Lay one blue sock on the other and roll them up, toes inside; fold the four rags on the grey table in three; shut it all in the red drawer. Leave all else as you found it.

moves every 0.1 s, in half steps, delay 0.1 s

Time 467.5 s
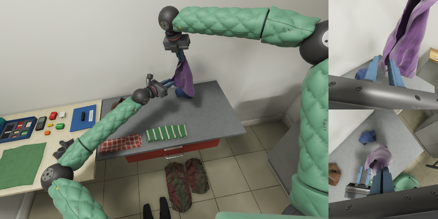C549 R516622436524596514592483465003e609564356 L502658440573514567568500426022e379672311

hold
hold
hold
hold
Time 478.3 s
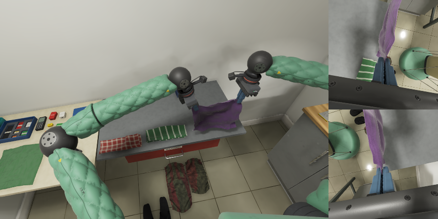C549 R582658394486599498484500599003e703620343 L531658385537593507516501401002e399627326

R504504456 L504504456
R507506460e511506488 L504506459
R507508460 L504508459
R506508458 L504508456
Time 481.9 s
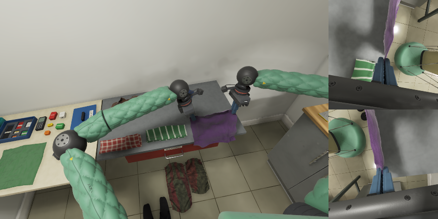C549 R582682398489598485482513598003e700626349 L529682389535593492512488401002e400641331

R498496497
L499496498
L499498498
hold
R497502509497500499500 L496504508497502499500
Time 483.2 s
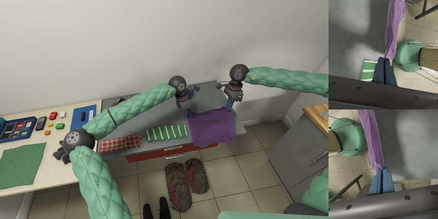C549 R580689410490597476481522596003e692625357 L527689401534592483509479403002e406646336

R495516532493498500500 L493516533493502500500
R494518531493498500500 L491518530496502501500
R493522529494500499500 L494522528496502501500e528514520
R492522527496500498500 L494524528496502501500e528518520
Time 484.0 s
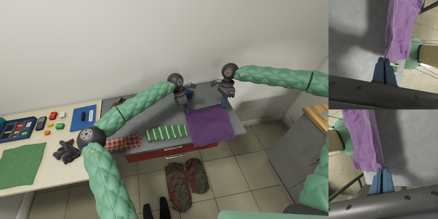C549 R577700424492594467480531593003e682628367 L525700416533591473506470405002e415652343

R496522529494500499500 L493524529496500501500
R494522528496498498500 L493524529496500501500
R493522529496498498500e460510529 L493524529496502501500
R493520526497500499500 L496520527497502502500
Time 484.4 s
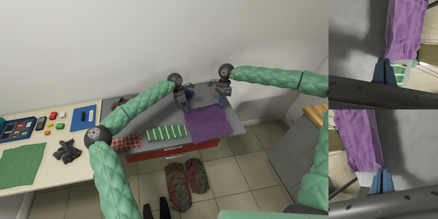C549 R576706431493592463480535591003e676630372 L523706423532590469506466406002e420656346

R495518525497500499500 L497518524497502502500
R495516525497500499500 L494516523
R494514523497500499500 L495516525497500499500
R494514523497500499500 L495514525496500501500
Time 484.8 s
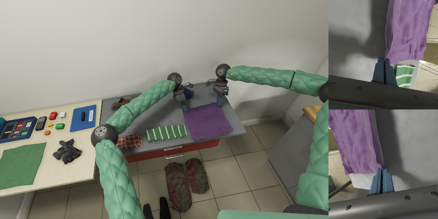C549 R575711438494591460480538590003e670632376 L523711429530589466505463407002e425658349

R494514523497500499500 L494514523
R494516523497498499500 L494514523498502501500
R495516525497498499500 L494516523497502499500
R496512522497500499500 L494514521497500499500
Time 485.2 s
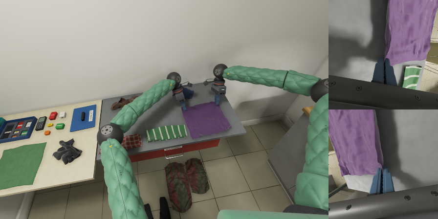C549 R574715443494590458479540589003e665635379 L521714435530588464504461408002e430661352

R495508518e464514522 L497510517
R496506515e466512521 L497506517
R497504514e469512518 L496504515
R498504516 L496506515
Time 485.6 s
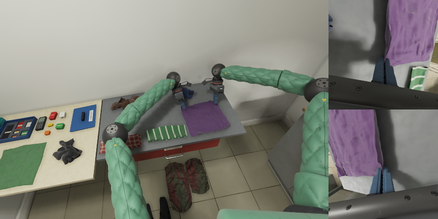C549 R573718448494590456480542589003e661636382 L521718440530588462504459409002e434663353

R496504515 L497506514
R497502509 L497504509
hold
R499496498 L499496498
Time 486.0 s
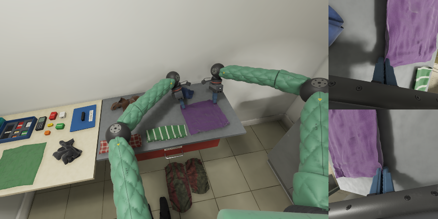C549 R573719452494590456479542589003e658637383 L520719443530588462504459409002e437664355

hold
hold
hold
hold
R499498498509500499510 L499498498508498504510
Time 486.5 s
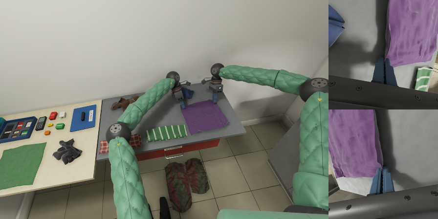C549 R573719452494590457479542589003e658637383 L520719443530588463504460409002e438663355

R499500498517502501500 L500500500516496509500
R500500500520502501500 L499498498518496509500
R500500500520502501504 L500498500518496509504
R498500504519502499500 L499502506516496509500
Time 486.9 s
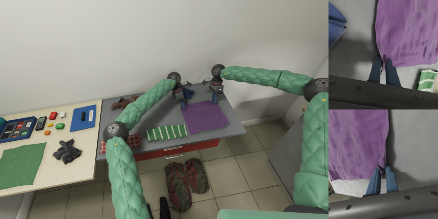C549 R573720452494594466480532593013e662636381 L520720443526592471508468405012e435661353

R498500508516502499504 L498502508516496509504
R497502509514502500500 L496502508514498507500
R497500509516502499504 L496500508514498507504
R497500507516502499500 L497500507513498508500
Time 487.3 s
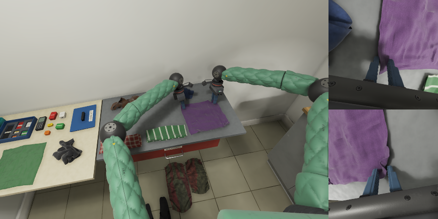C549 R572721454493597478482520596021e664634380 L520721445520596483512480403020e433658353

R497498507514502500500 L497500507513496508500
R499500510513500501500e491500504 L497500509512496507500
R498500511513500501500e487500506 L496498512511500505500e518498509
R496498512510502501500e487508509 L497498514511500505500
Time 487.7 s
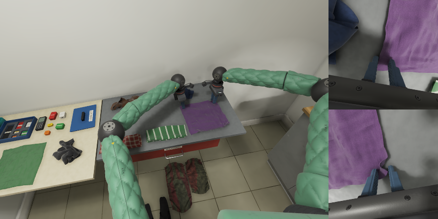C549 R572722456493599489483510598025e666633378 L519722448515599493515490402024e432655352

R497498514508502502500 L497498514511498505500
R499498513508500502500 L496500512508498504500
R498496511508500502504 L495496511508500504504
R498488508 L497490507
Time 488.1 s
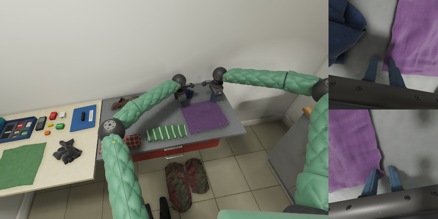C549 R572722460492600496483503599025e666633378 L519722451511599499516498401024e433653353

R498480504503500501508 L497480502503500501508
R498476501 L498476501
R499476498502500499508 L499476498500500500516
R499474488 L499476488
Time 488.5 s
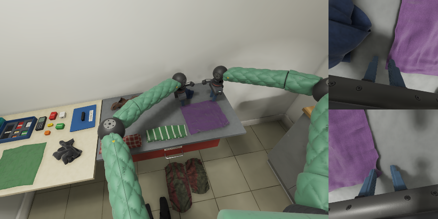C549 R571720461491600498483500599033e666632378 L519719453510599502516500401030e434651353

R502472477500500500508 L502472477500500500508
R503470472 L504470473
R503472472 L504472473
R502482484 L502482482
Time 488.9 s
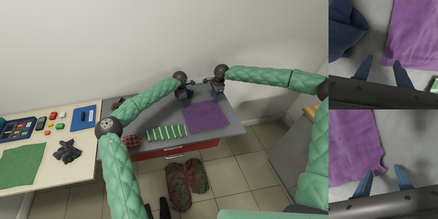C549 R572714458491600499483500599049e669630376 L519714449510600502516500401048e431648351

R501494494 L500492493
R499498498
hold
hold
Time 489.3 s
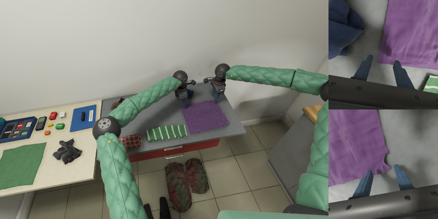C549 R572713456491600499483500599049e671629375 L519712447510600502516500401048e430647351

hold
R499494496
R499494496 L499494496
hold
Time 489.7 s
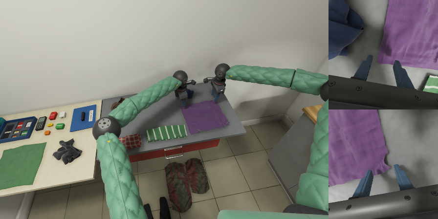C549 R572712456491600499483500599049e671629375 L520712447510600502516500401048e430647351

hold
hold
R502500484501498497500 L501502483500498500503
R504506473501498497504e495500503 L502506467499496503504
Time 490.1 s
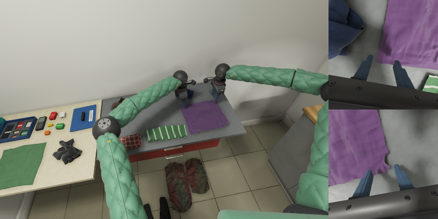C549 R572712456491600499483500599049e671629375 L520712447510600502516500401048e430647351

R505506468501496497500 L504508459501496504500
R503504469501496497506 L505506461499496503500
R503506469501496497500 L503508462498494504500
R504508471501496497500 L504510463
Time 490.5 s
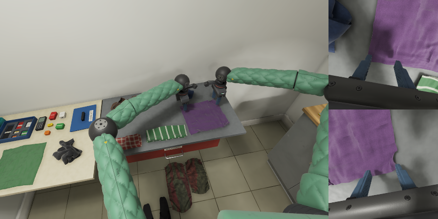C549 R573714450494600499481500598055e673628373 L521714439507600502519500402052e427646349

R503510476 L504512471499498503500
R502512482 L503514479500498500503
R502516482 L501514483500500500500
R503516483 L501516483
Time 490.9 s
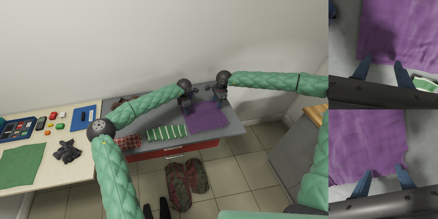C549 R574717445495600499479500598055e676629371 L522717433506600501522500402052e425646348

R502514484 L503514483
R502512484 L503512483
R501506490 L501506490
R501500494
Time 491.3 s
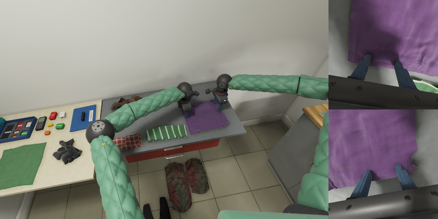C549 R575721442495600499479500598055e677631371 L522721430505600501521500402055e424648348

hold
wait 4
R497498499 L501498497
hold
R499496498 L499498498
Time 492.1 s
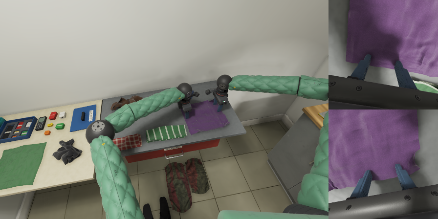C549 R575722441495600499479500598055e677631371 L522722430505600501521500402055e424648348

hold
L499496498
R499498498 L499498498
R499500498 L499500498
R499502498 L501502497
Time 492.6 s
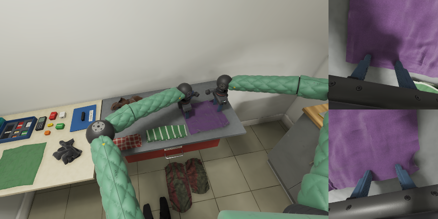C549 R575722441495600499479500598055e677631371 L522722430505600501521500402055e424648348

R498502497 L501502497
R499502496 L499504498
R501502497 L499504498500500500497
R499504498500500500492 L499504498500500500491
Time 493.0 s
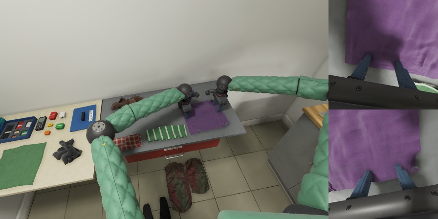C549 R575723441495600499479500598055e677632371 L522723430505600501521500402055e424649348

hold
R499504498
hold
R499504498500500500494 L499504498500500500495
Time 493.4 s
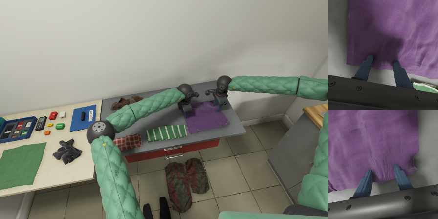C549 R575723441495600499479500598047e677632371 L522723430505600501521500402046e424649348

hold
R501502497
hold
R499502498500500500494 L499502496500500500493
hold
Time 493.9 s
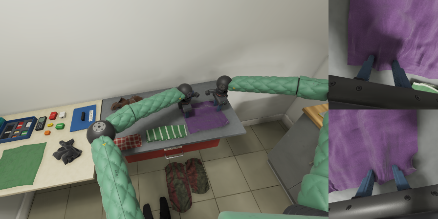C549 R575723441495600499479500598041e677632371 L522723430505600501521500402041e424649348

hold
R499502496
R499502496500500500494 L499502498499500498495
hold
hold
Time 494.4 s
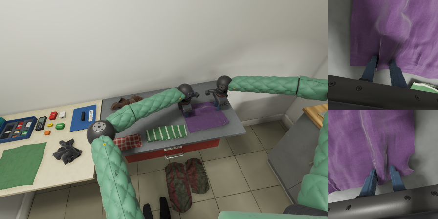C549 R575723441495600499479500598029e677632371 L522723430505600501521500402029e424649348

hold
R499502498500500500494 L499504498500500500493
hold
hold
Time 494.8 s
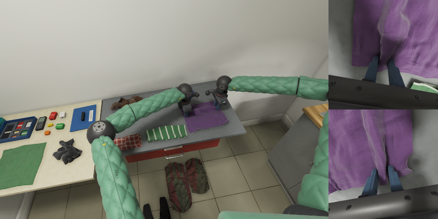C549 R575723441495600499479500598024e677632371 L522723430505600501521500402022e424649348

hold
R499502498500500500493 L499502496500500500494
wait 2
L498504497
R499502496500500500494 L499504498499500498494
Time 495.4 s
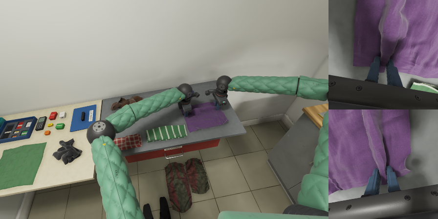C549 R575723441495600499479500598017e677632371 L522723430505600501521500402017e424649348

hold
hold
hold
R499502498498500501494 L499502496502498499493
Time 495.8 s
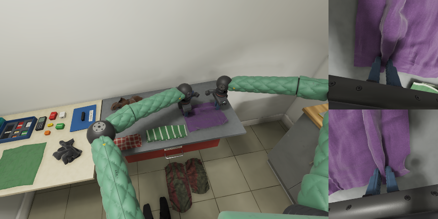C549 R575723441495600499479499598013e677632371 L522723430505600501521499402013e424649348

L499504496502500499493
L499504498500500500496
hold
R501504497500500500494 L501502497500500500494
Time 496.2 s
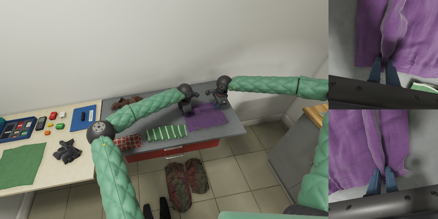C549 R575723441495600499479500598012e677632371 L522723430505600501522500402012e424649348

hold
R499502496
L498504497
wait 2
R499498496 L499500496
R499494496 L499496496
R498490494 L500492493
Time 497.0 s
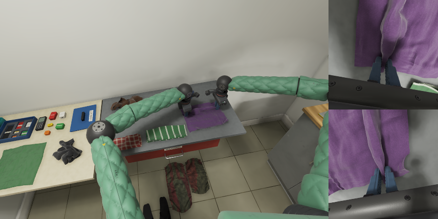C549 R575723441495600499479500598011e677632371 L522723430505600501522500402011e424649348

R499486491 L499488491
R501480490504500499500 L501482490503500501500
R501476487507500500500 L501476487507500500500
R502474484508500502500 L501474487508500502500
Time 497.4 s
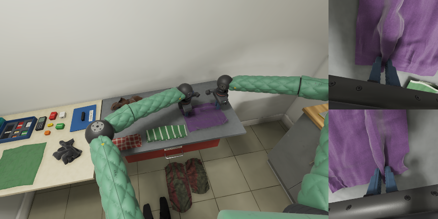C549 R575720440495600501479498598011e678631370 L523720428505600503521502402011e423647347

R501474487508500502500 L501474487508500502500
R502476484511500502500 L502478484511500502500
R504478481511500502500 L501478480511500502500
R503478479511500502500 L503478479511500502500
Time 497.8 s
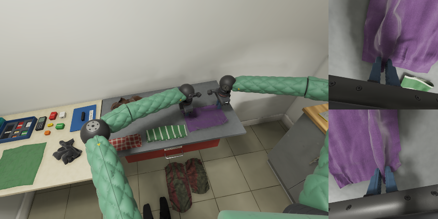C549 R576715437493599508479491597011e683630366 L523716426503599510521510403011e421643345

R503478479511502502500 L504478478511498502500
R503480479511502502500e514496488 L503480479511498502500
R503480479512500504500 L503480479514500503500
R503484476514500503500 L503486476514500503500
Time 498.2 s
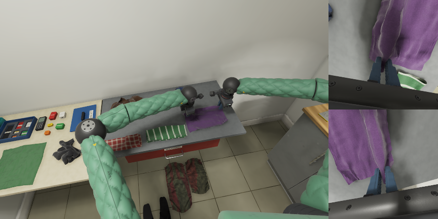C549 R577711433491598517480482596011e688629362 L524711421502598519522518404011e418639343

R506492472517500503500 L506492472517498503500
R504494471518500502500 L504494471517498503500
R504494471519502504500 L504494471517500503500
R504494471518502505500 L504494471518500505500
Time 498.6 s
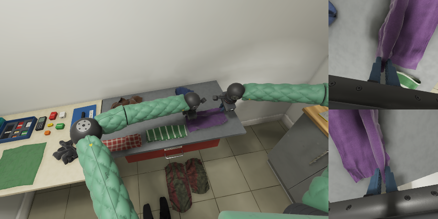C549 R578710427489595529481469593011e694630357 L526710416499595531522531407011e416635341

R504496471517500503500 L504496471518498505500
R504502473517500503500 L504502473517498503500e503494501
R503510476517502503500e524540489 L502510474518500502500
R503514476519502504500 L505512475519500504500
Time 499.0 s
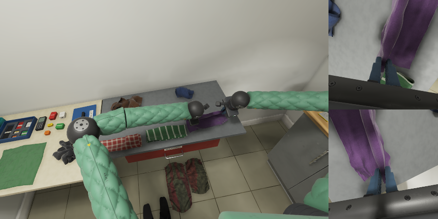C549 R579710421486590542483456588011e700634352 L527710410496590544522544413011e415632340

R505514475519500504500 L505514475518498505500
R504512473518500505500 L505514475517498503500
R503512476517500503500 L503512476517500503500
R503514479514500503500 L502514477514500503500
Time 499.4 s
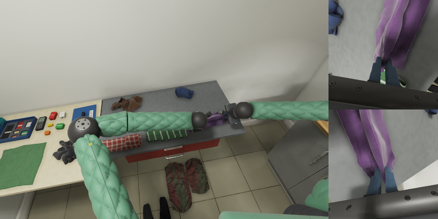C549 R580714416483583554485444582011e706642348 L528714405493583556521556420011e416632340

R502516482511502502500 L502514482511500502500
R502516482510502501500 L503516483508500502500
R503514483507500500500 L503516483508500502500
R502512489 L501514487
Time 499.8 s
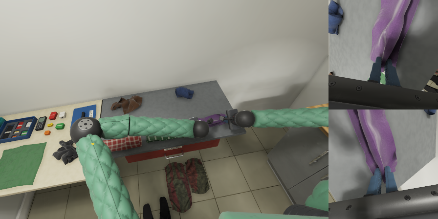C549 R581718413483578561487437577011e708646346 L529718401491578562520562424011e417634341

R499508496503500501500 L500510493
R499504498 L499504498
hold
hold
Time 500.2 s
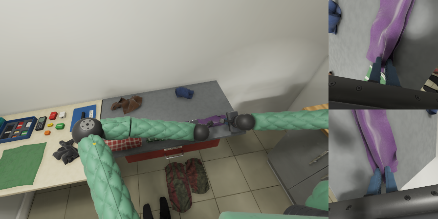C549 R581720412483577562487436576011e708647345 L529720400491577563520564425011e417636342

hold
R499496496 L499496496501498502500
R498496494500500500510 L500494493501498502510
R499492496 L499492496e509496503
R498490497500500500504 L498490497500500500511
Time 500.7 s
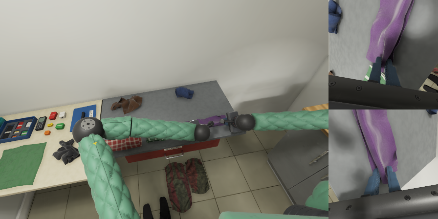C549 R581720411483577562487436576020e709647345 L529720400490577564520564426012e418635342

R498490497 L498490497
R499490496500500500505 L499490496500500500505
R501488494498500501500 L501488494
R500484493497500499505e497490502 L500486493497500499505
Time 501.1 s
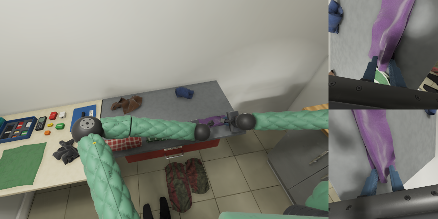C549 R582718411482577562487436576027e709647344 L529718399490577563520564426027e418634342

R499482491496500498500e498486504 L499484491494500499500
R499484491494500499503 L499482491494500499504
R502480496488500496500 L498478494489500498500
R504474499481498496504 L496474498482500495503
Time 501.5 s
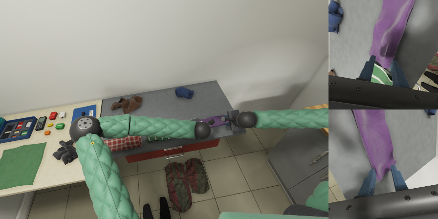C549 R582715410483580558486440579035e709645344 L529715398491579560520561423036e417632341

R504470499478498496500 L493472497478502493500
R504468499478498496503 L492470496477502494503
R504468499478500496500 L492470498478500496500
R504468499478500496503 L493470497478502496503
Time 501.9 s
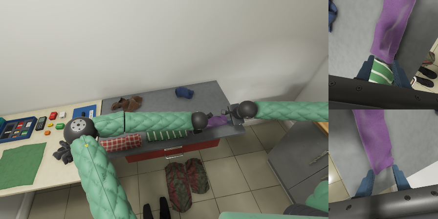C549 R583709410485589544484454587042e709642344 L528709398494588546522546414042e414630338

R506470501478498493500e484476516 L493470497478502496500
R504470499479498494500e481474515 L493470497479500494500
R501480497486500497500 L496480498488500496500
hold
